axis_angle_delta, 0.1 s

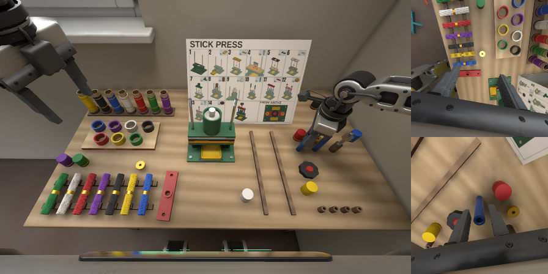R 429 -345 74, 0 0 -100, 86 -51 0, 33. L 350 261 310, 0 0 -100, 94 -34 0, 69. Base. Head 0 55. Camera 112 0 535, 57 0 -82, 0 -100 0

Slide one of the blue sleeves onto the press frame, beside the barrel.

right rotation: 0.00 0.00 1.00 0.5; gripper: 1.1
